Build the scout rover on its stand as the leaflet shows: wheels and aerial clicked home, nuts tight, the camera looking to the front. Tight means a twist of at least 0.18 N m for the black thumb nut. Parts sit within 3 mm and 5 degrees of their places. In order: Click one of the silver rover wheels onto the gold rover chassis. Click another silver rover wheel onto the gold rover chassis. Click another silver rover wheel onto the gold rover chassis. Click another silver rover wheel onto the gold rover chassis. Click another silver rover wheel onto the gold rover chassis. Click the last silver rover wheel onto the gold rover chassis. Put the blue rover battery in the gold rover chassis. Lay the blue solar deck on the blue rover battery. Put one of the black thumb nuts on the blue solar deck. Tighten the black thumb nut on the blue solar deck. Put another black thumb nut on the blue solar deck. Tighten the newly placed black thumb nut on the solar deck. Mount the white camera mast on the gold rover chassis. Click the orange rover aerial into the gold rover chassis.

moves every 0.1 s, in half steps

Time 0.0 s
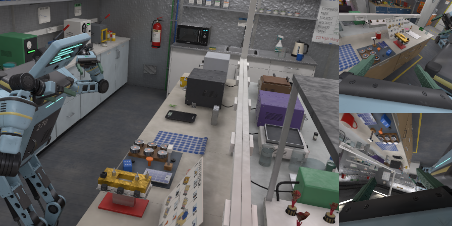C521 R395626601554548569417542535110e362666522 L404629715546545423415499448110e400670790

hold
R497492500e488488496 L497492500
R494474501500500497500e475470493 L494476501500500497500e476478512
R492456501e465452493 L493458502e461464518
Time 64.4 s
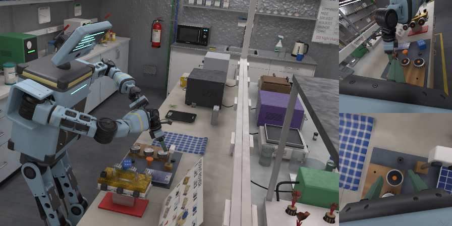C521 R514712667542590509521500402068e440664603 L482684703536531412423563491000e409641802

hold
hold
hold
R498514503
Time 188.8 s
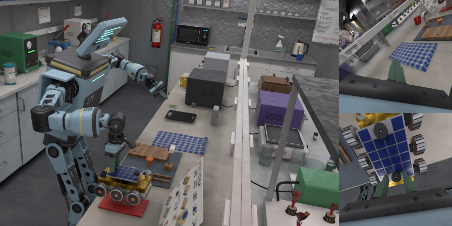C521 R458690567500600500479500402037e382641573 L515683786558532425429564472000e417642861

R500502500503388500500
R500500500503388500500
R500500500502388501500
R500500500502388501500e500492500
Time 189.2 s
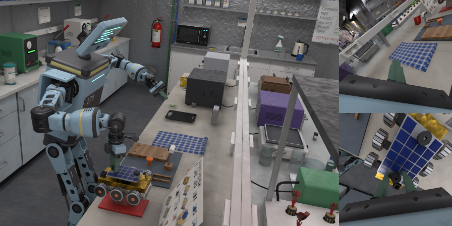C521 R458690567500600500558500419037e382642573 L515683786558532425429564472000e417642861

R500500500502386501500
R500498500503386500500
R500502500503388502500
R500500500503388502500
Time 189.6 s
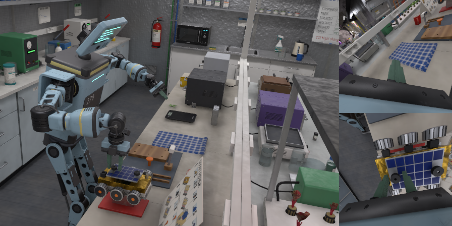C521 R458690567500600500599500488037e382641573 L515683786558532425429564472000e417642861

R500500500503386500500
R500500500503388500500
R500500500502388501500
R500500500502386501500
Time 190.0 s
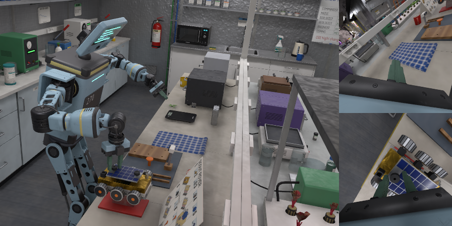C521 R458690567500600500575500566037e382642573 L515683786558532425429564472000e417642861

R500500500503386500500e500494500
R500500500503412500500
R501498498502456501500
R500502500
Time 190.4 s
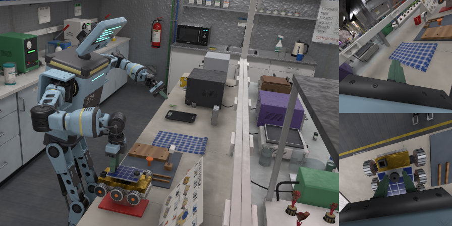C521 R458690567500600500523500597037e382641573 L515683786558532425429564472000e417642861

R500500500500500500500
R500500500500502500482
hold
R500500500
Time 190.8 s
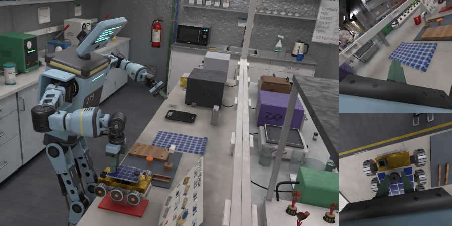C521 R458690566500600500524500597025e382641573 L515683786558532425429564472000e417642861

hold
hold
R502500504501500498494
R502500504501524498500
R502500504498568499500
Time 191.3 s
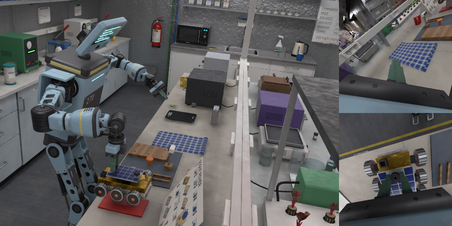C521 R458690566500600500530500595024e382641573 L515683786558532425429564472000e417642861

R502500504498600499500
R502500504497612498500
R502500504497616498500
R502500504498614499500e500496500
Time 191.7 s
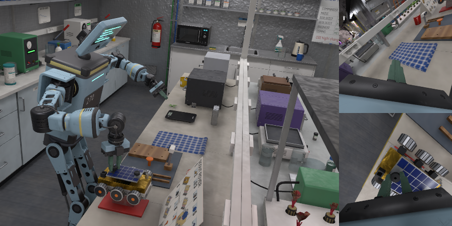C521 R458690566501600499588500547024e381642573 L515683786558532425429564472000e417642861

R502500504498614499500
R502500504498614499500
R502500504498614499500
R504500505498614499500
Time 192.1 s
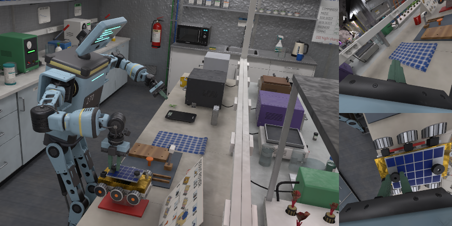C521 R458690566500600500594500466024e381641573 L515683786558532425429564472000e417642861

R504500505497614500500
R502500504497612500500e503496500
R502500504498614499500
R502500504497614498500
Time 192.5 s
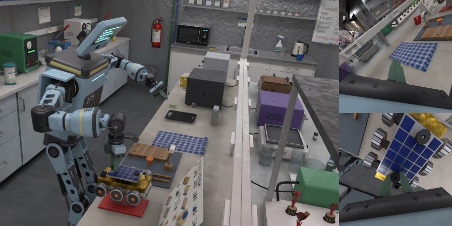C521 R458690566500600500538501408024e382641573 L515683786558532425429564472000e417642861

R502500504496614499500
R502500504496614499500
R502500504496614499500
R502500504496614499500e500494500
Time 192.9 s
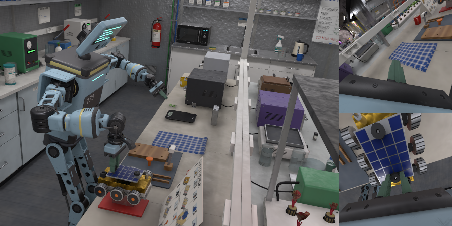C521 R458690566500600500457500410024e381642573 L515683786558532425429564472000e417642861

R502500504496614499500
R502498504497614500500
R502498504497614500500
R502498504497614500500
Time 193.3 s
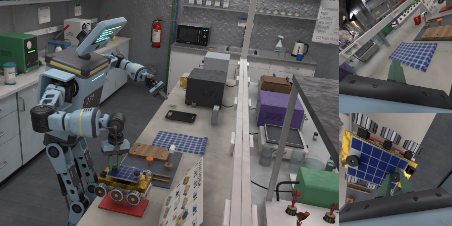C521 R458690566500600500404501471024e381641573 L515683786558532425429564472000e417642861

R502498504497614500500
R502498504497614500500
R502498504496614499500
R502498504496614499500e503494500
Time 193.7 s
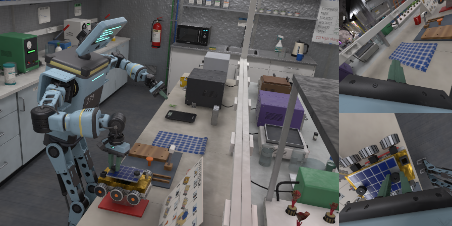C521 R458690566500600500414500551024e382642573 L515683786558532425429564472000e417642861

R502498504497614498500
R502498504497614498500
R502498504497590498500
R502498504498546499500
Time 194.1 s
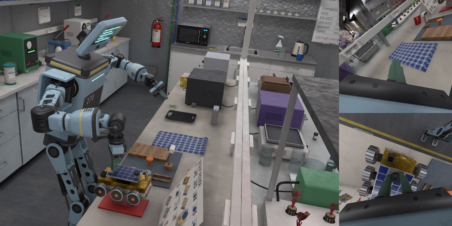C521 R458690566500600501474499597023e381642573 L515683786558532425429564472000e417642861

hold
hold
R502498504497500500514
hold
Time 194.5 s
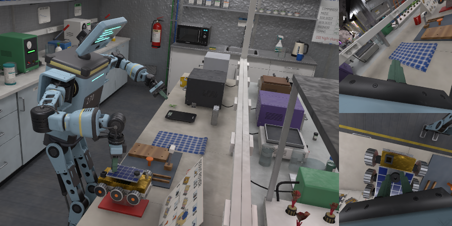C521 R458690566500600500479500598032e382642573 L515683786558532425429564472000e417642861

hold
hold
R501500498500492500500
R501500498503454500500
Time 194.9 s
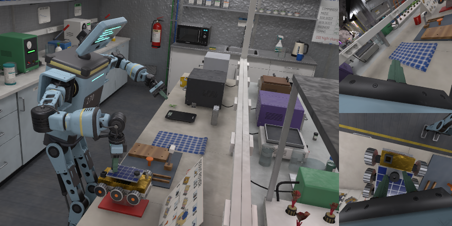C521 R459690567500600500477500597037e382642573 L515683786558532425429564472000e417642861

R500500500503412500500
R500500500502392501500
R500500500502388501500
R500500500504388501500e503494500
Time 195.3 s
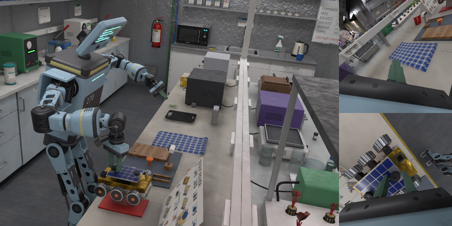C521 R459690567500600500418500558037e382642573 L515683786558532425429564472000e417642861

R498500499504386501500
R498500499503386500500
R499500502502388501500
R500500500502388501500
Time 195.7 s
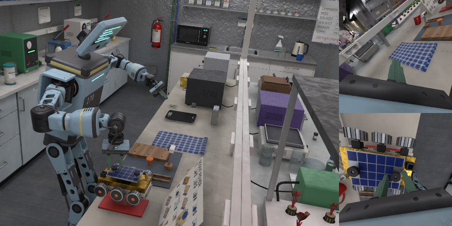C521 R458690567500600500402500478037e381642573 L515683786558532425429564472000e417642861

R502500501502388501500
R500500500503388500500
R500500500504386501500e500494500
R500500500503386502500
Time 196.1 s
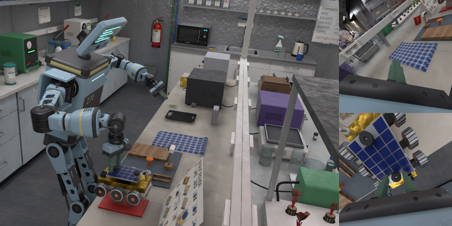C521 R458690567500600500451500413037e381641573 L515683786558532425429564472000e417642861

R502500501502388501500
R500502500502388501500
R498500499503386500500
R498498499503386500500
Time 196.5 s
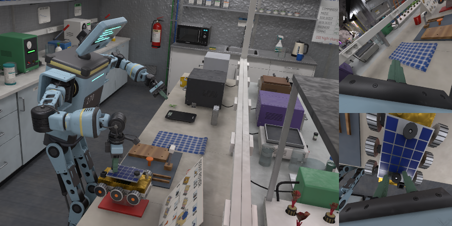C521 R458690567500600500532500405037e382642573 L515683786558532425429564472000e417642861

R500500500502388501500
R502500501502388501500e503494500
R502500501503386502500
R500498500503388500500
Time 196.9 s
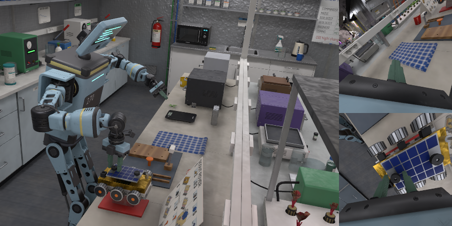C521 R459690567500600500592500460037e382641573 L515683786558532425429564472000e417642861

R500500500503388500500
R498500499502386501500
R500500500502386501500
R500500500502388501500
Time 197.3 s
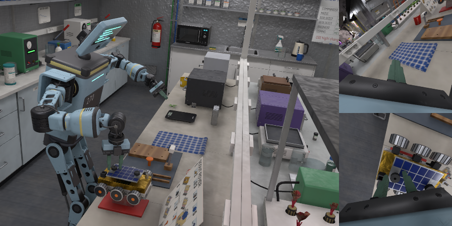C521 R458690567500600500591500541037e382642573 L515683786558532425429564472000e417642861

R500500500504388501500
R500500500504386501500e500494500
R500502500502394501500
R500500500500434500500
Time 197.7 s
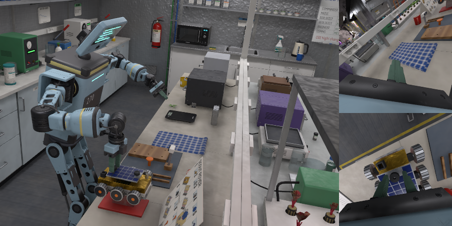C521 R458690567500600500533500594037e382641573 L515683786558532425429564472000e417642861

hold
hold
R500500500500500500482
hold
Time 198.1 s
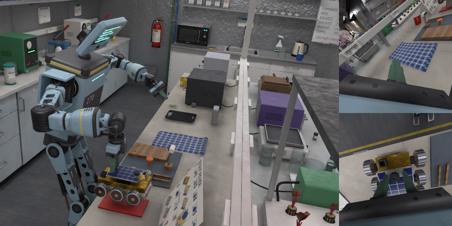C521 R458690567500600500522500597033e382641573 L515683786558532425429564472000e417642861

hold
hold
R502500504500508500500
R502500504500546500493
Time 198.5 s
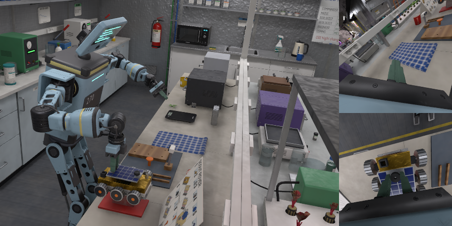C521 R458690566500600499524501597025e381641573 L515683786558532425429564472000e417642861

R502500504498588499504
R502500504498610499500
R502500504498614499500
R502500504496614499500
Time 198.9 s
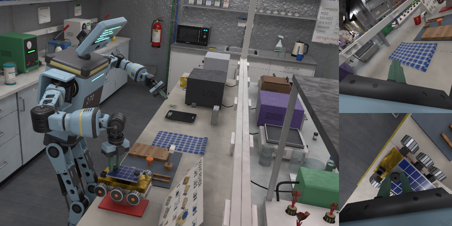C521 R458690566500600501582499557025e382642573 L515683786558532425429564472000e417642861

R502500504496614499500e503494500
R502500504497614500500
R502500504497614500500
R502498504497614500500
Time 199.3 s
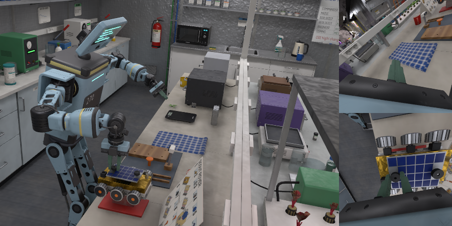C521 R458690566500600500597500477025e381641573 L515683786558532425429564472000e417642861

R504498505498614499500
R504498505498616499500
R504498505497614498500
R504498505497614498500e503494500
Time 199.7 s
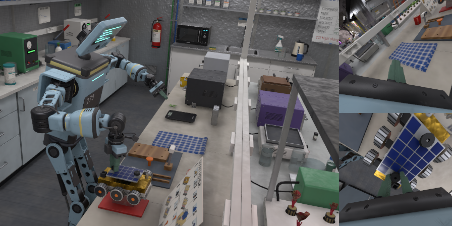C521 R458690566500600500548500412025e382642573 L515683786558532425429564472000e417642861

R504498505497614498500
R502498504497614498500
R503498502497614498500
R503498502496614499500
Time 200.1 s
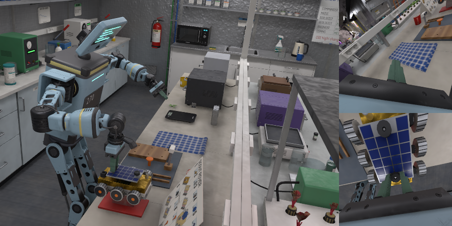C521 R458690566500600500468500405025e381641573 L515683786558532425429564472000e417642861

R503498502496616499500
R503498502496616499500
R503498502496614499500e500494500
R503498502496614499500
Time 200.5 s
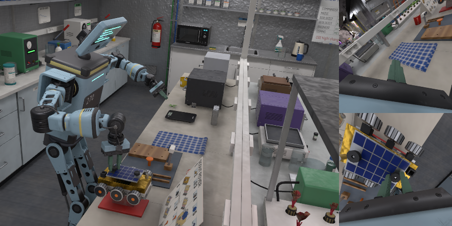C521 R458690566500600500408500461025e381641573 L515683786558532425429564472000e417642861

R503498502496614499500
R503498502497614500500
R502498504498616499500
R502498504497616498500
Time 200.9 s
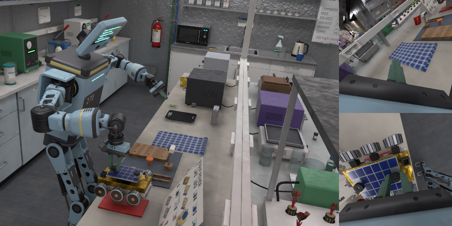C521 R458690566500600500409500542025e381642573 L515683786558532425429564472000e417642861

R502498504496614499500
R502498504498614499500
R502498504498608499500e500494500
R502498504498568499500
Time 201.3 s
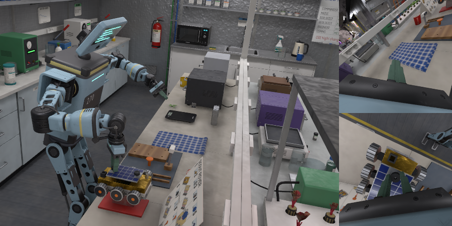C521 R458690566500600500468500595025e382642573 L515683786558532425429564472000e417642861

R502498504498526499500
hold
hold
R502498504498500499512
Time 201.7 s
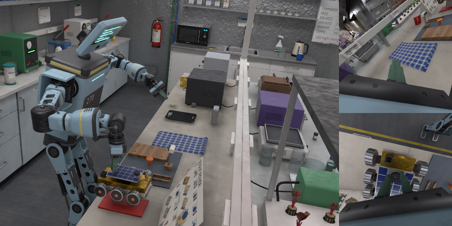C521 R458690566500600500479500598025e382641573 L515683786558532425429564472000e417642861

hold
hold
hold
R500500497500494500500
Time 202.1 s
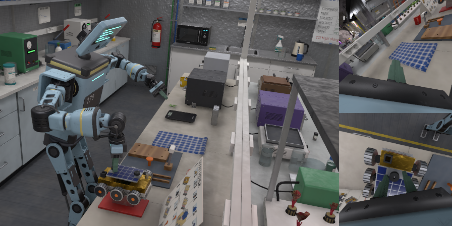C521 R459690567500600500479500598037e382641573 L515683786558532425429564472000e417642861

R498500499502454501500
R500500500502412501500
R502500501503392500500
R500500500504388501500
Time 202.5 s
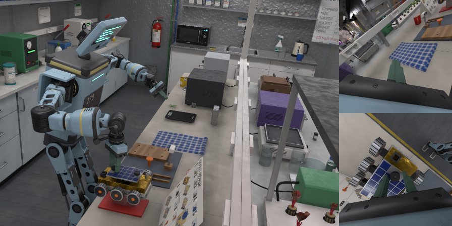C521 R459690567501600500432501574037e382642573 L515683786558532425429564472000e417642861

R500500500503388502500
R500500500502388501500
R500500500503388500500e498494499
R500498500503388500500
